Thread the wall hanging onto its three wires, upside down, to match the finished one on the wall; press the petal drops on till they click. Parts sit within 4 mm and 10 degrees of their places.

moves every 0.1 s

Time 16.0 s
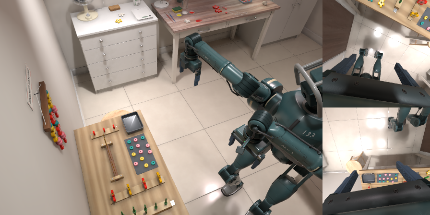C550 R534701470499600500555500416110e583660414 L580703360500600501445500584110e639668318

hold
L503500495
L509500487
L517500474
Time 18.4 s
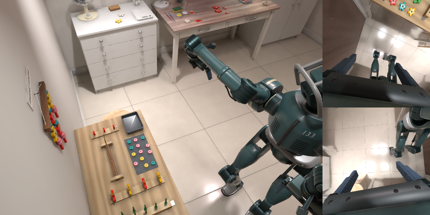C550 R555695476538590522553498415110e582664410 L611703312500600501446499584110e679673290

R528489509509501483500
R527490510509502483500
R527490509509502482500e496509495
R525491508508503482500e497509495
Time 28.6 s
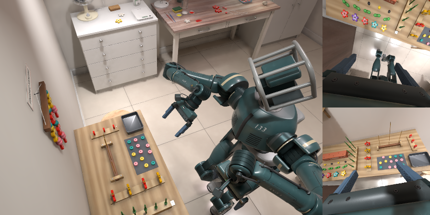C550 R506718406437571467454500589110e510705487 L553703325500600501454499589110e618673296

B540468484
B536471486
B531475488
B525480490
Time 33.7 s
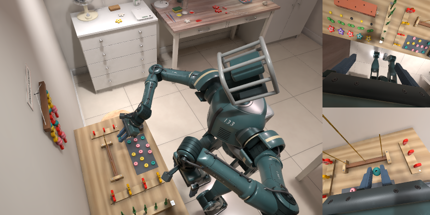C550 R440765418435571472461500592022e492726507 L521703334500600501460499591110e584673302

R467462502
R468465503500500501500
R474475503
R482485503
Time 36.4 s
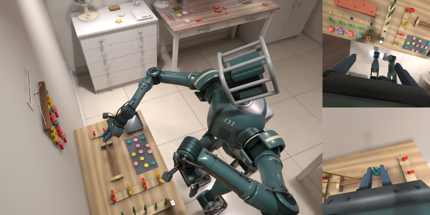C550 R421768417435571472461500592022e489726500 L521703334500600501460499591110e584673302

R500547500
R500535500
R501523500500500500510
R500511501500500500509
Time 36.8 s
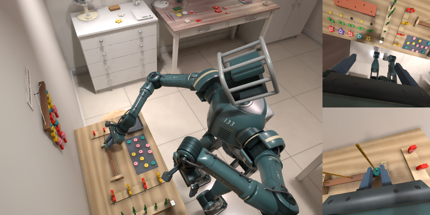C550 R421783417435571472461500592026e490733498 L521703334500600501460499591110e584673302

hold
R500500500
hold
hold
R512494505
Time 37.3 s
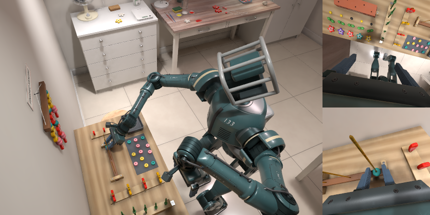C550 R421785417435571472461500592031e490733498 L521703334500600501460499591110e584673302

R524490508
R534491505
R540495497e504497510
R542500488
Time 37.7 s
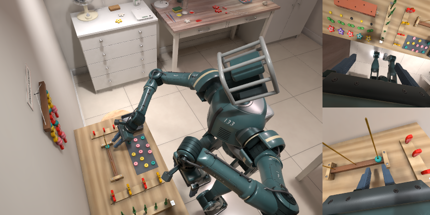C550 R435781419435570472460500592031e493732505 L521703334500600501460499591110e584673302

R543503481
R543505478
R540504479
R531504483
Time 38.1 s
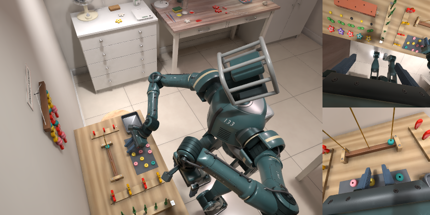C550 R454782410435570472461500592031e492736500 L521703334500600501460499591110e584673302

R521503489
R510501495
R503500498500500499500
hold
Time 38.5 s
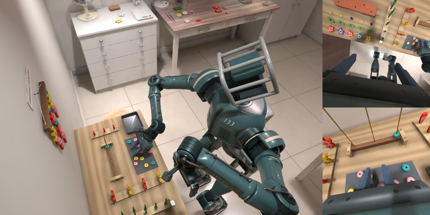C550 R459783407435571472461500592031e492738497 L521703334500600501460499591110e584673302

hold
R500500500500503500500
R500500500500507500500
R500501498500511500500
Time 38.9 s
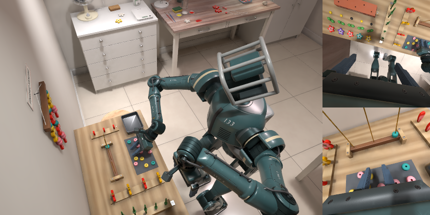C550 R459783407434571475465500594031e491739495 L521703334500600501460499591110e584673302

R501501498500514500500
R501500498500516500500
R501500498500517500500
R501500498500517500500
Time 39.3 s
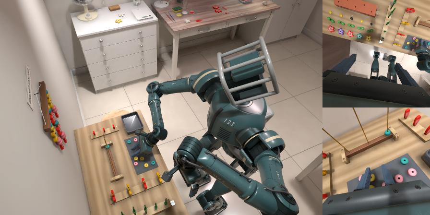C550 R460783406430571491488500599031e490742486 L521703334500600501460499591110e584673302

R501500498501518500500
R502500498501518500500
R503501498500517500500
R502500498500517500500
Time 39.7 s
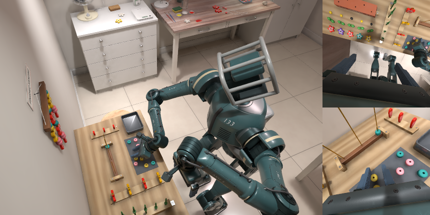C550 R460783405430571510514500599031e490746474 L521703334500600501460499591110e584673302

R502500498500517500500
R503501497500517500500
R503501497500516499500e501499477
R503501497500516499500e493480477
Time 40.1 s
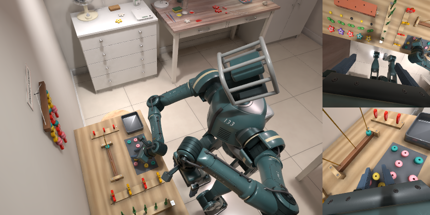C550 R462783404435571527539500592031e491747464 L521703334500600501460499591110e584673302

R503500498500517500500e488468477
R503499498500517500500e491470476
R503499497500516500500e495476478
R502499498500512500500e498483483
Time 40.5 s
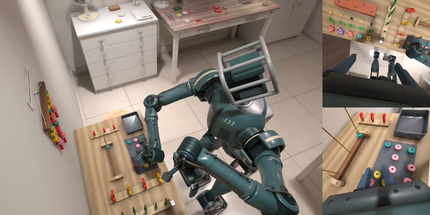C550 R463783403444571543561500579031e487735454 L521703334500600501460499591110e584673302

R501500499500508500500e499489489
R501500500500504500500
hold
hold
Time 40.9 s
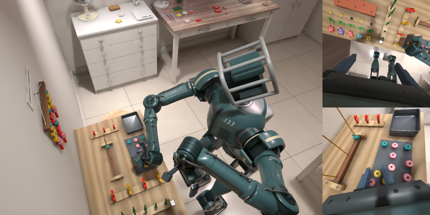C550 R463783403447570547567500575031e487732451 L521703334500600501460499591110e584673302

hold
hold
R500508499e500498498
R500515499e500496495
R499517499e500494494
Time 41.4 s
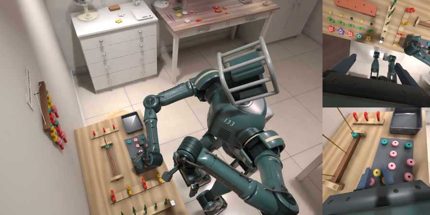C550 R463786403447570547566500575031e487731450 L521703334500600501460499591110e584673302

R499515499500500500487e501496493
R500510499e501497494
Re500496496
R500502500499500499500
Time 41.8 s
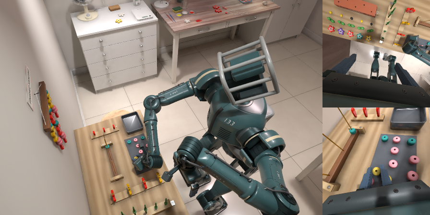C550 R463790403447570548567500575022e488729448 L521703335500600501460499591110e584673302

hold
R500502499499500500493
R500502499500500500504
hold
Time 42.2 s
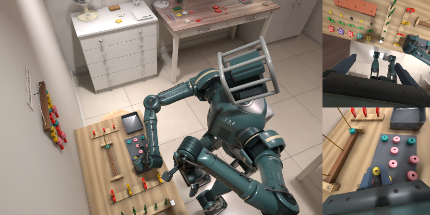C550 R463790403447570548567500574022e488729448 L521703335500600501460499591110e584673302

hold
R500495499e498491500
R499487500499499499500e495479501
R495477502500497500500e494470503
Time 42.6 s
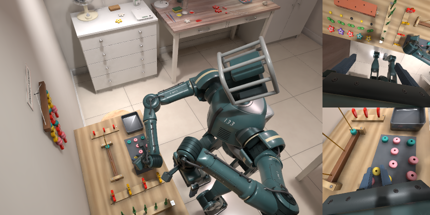C550 R463788402447571547566500575022e487725448 L521703334500600501460499591110e584673302

R492473505500493500500e493469509
R487477507500488500500
R484483508500484500500
R482484508500482500500
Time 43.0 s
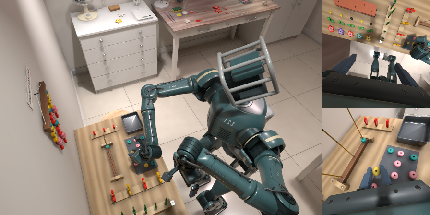C550 R458778405440571537553500585022e483714455 L521703334500600501460499591110e584673302

R482484508500482500500
R482484509500482500500
R482484509500482500500
R482484509500482500500
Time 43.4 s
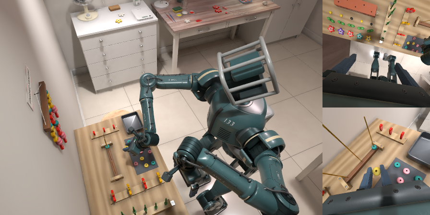C550 R450771409432571520528500596022e482707468 L521703334500600501460499591110e584673302

R482484508500482500500
R482483509500482501500
R483483509499482501500
R483484509499482500500
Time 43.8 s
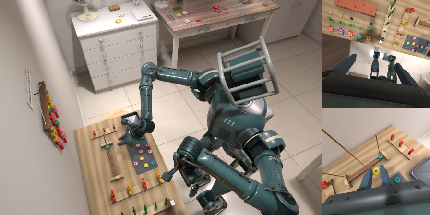C550 R442764413429571500501500600022e483702484 L521703334500600501460499591110e584673302

R483484508500481500500
R484484508500481500500
R484484509500482500500
R484484508500484501500
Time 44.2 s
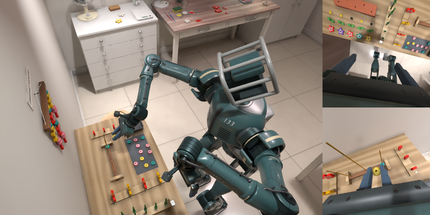C550 R435757416432571481473500596022e488700498 L521703334500600501460499591110e584673302

R484486507500487501500
R483487506500492500500
R483488505
R489493503
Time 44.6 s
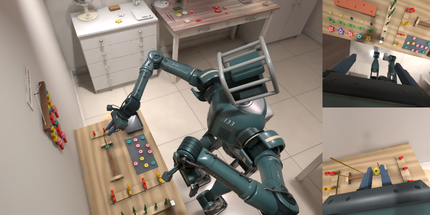C550 R428751419435571472460500592022e490698503 L521703334500600501460499591110e584673302

R497498501
hold
hold
R491501497
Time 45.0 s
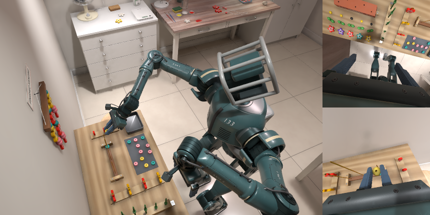C550 R426751419435571472461500592022e490698503 L521703334500600501460499591110e584673302

R484501495
R486502495
R493502497
R497504499
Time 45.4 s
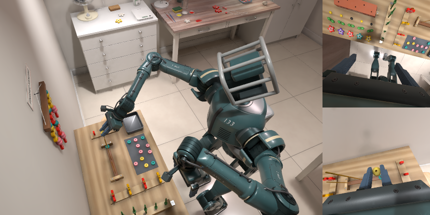C550 R421752417435571472461500592022e488699499 L521703334500600501460499591110e584673302

R499508499
R500515499
R500522500
R500533500
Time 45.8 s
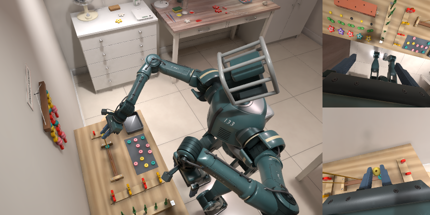C550 R421759417435571472461500592022e488701498 L521703334500600501460499591110e584673302

R500542500
R500545500
R500542501
R501533501
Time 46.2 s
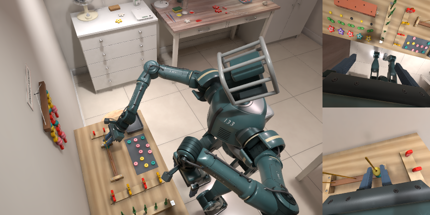C550 R421778417435571472461500592022e486710496 L521703334500600501460499591110e584673302

R501521500500500500510e498507495
R500510500500500500509
hold
hold
R500500500
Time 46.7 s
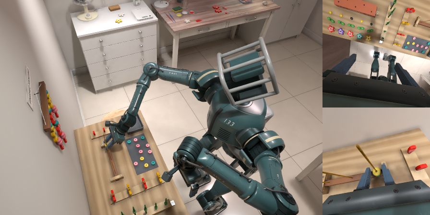C550 R421782417435571472461500592031e486712495 L521703334500600501460499591110e584673302

hold
hold
R512495505
R524490508500500500537
R534488500
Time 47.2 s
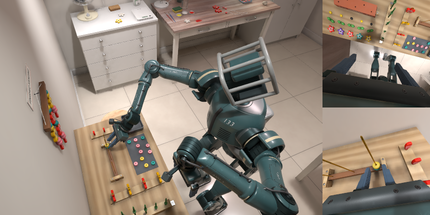C550 R428779419435571472461500592037e487711499 L521703335500600501460499592110e584673302

R539489487
R539491473
R537493464
R537494461
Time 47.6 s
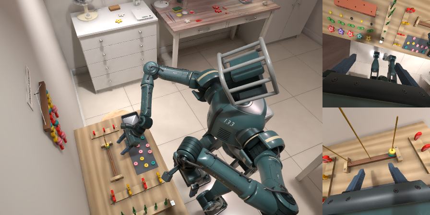C550 R445775407435571472461500592068e486711494 L521703334500600501460499591110e584673302

R537494460
R537494460
R537494460e493498457
R538493461e496497455
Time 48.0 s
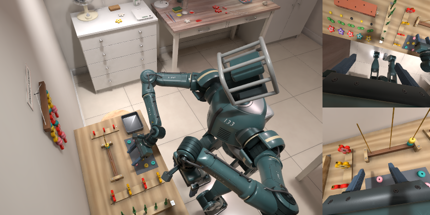C550 R461772390435571472461500592068e482711477 L521703334500600501460499592110e584673302

R539493463
R543497468
R546499472
R548500476500500499500
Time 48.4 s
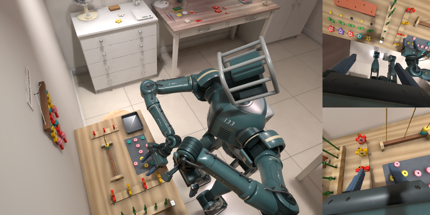C550 R481771377435571472461500592068e483712458 L521703334500600501460499591110e584673302

R547500478
R537500482
R525500488
R512500495
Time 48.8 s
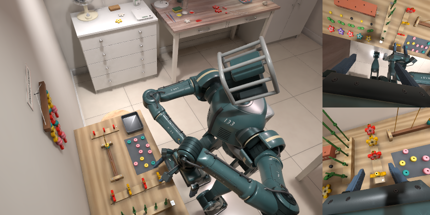C550 R495771370435571472461500592068e487715444 L521703334500600501460499591110e584673302

hold
hold
R500506500
R500512499
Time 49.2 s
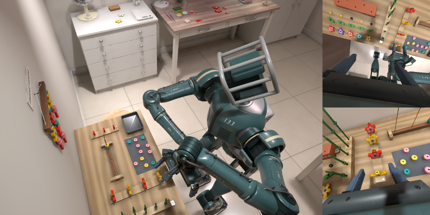C550 R495773370435571472461500592068e487715443 L521703334500600501460499591110e584673302

R499520499
R499524500
R500521501
R500515500500500500477
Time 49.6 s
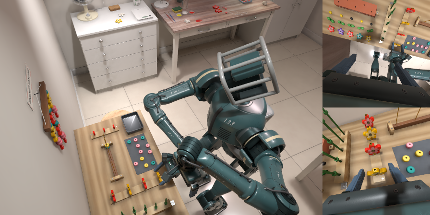C550 R495781370435571472461500592068e488720443 L521703334500600501460499591110e584673302

R500509500
hold
R500501500
hold
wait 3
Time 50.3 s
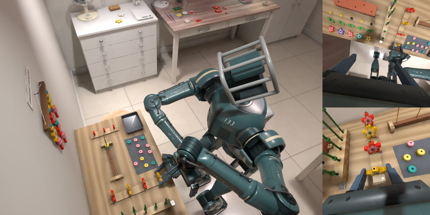C550 R495783370435571472461500592055e488722442 L521703334500600501460499591110e584673302

R500493500
R500483500
R500473500
R498467502
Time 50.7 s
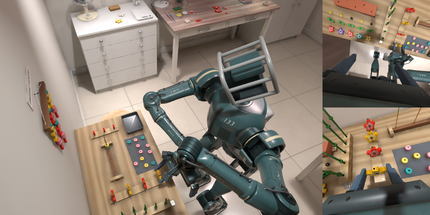C550 R495775370435571472461500592055e487718443 L521703334500600501460499591110e584673302

R488467509
R476470518e490477529
R466477526e490479541
R461483531
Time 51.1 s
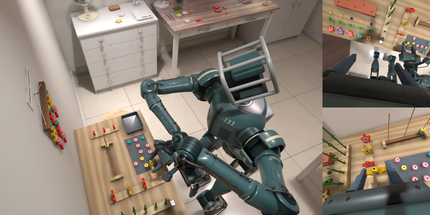C550 R484763379435571472461500592055e483709455 L521703334500600501460499591110e584673302

R458486533
R458486533
R458486533500500501500
R458486533
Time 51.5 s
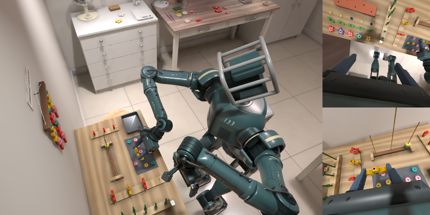C550 R465757393435571472461500592055e482705477 L521703334500600501460499591110e584673302

R458486534
R458486533
R458486533
R458486533
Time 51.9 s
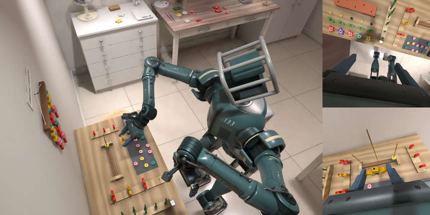C550 R447751407435571472461500592055e486703495 L521703334500600501460499591110e584673302

R458485533
R460486532e511495523
R469490525
R479493517
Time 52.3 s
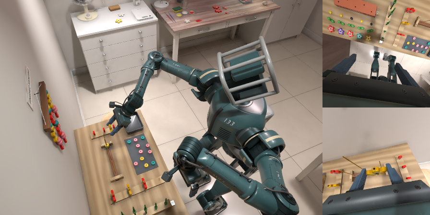C550 R431746419435571472461500592055e491701505 L521703334500600501460499591110e584673302

R489496509
hold
hold
hold
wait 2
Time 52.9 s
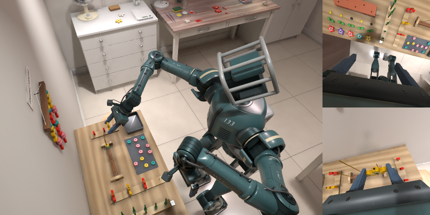C550 R430745421435571472461500592055e491701506 L521703334500600501460499591110e584673302

R501501499
hold
hold
hold
R492499497
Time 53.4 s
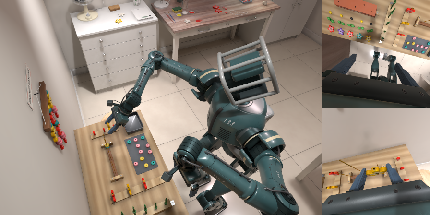C550 R430745421435571472461500592055e491702506 L521703334500600501460499591110e584673302

R485499494499500500500
R482500493
R483500494
R488501496
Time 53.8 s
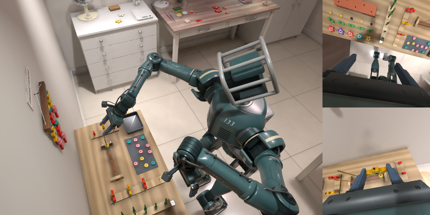C550 R423745418435571472461501592055e489702502 L521703334500600501460499591110e584673302

R494503498
R497506499
R499507499
R500508499
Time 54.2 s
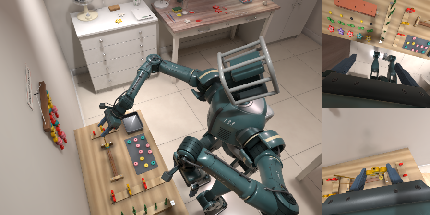C550 R421747417435571472461501592055e488703500 L521703334500600501460499591110e584673302

R501507500
hold
R500502500
hold
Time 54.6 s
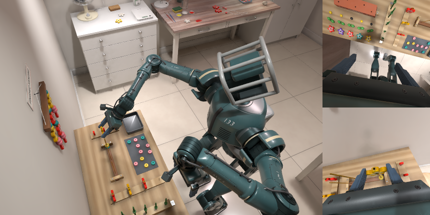C550 R421749417435571472461501592055e488704501 L521703334500600501460499591110e584673302

R500500500
hold
hold
R500499501
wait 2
R500499500
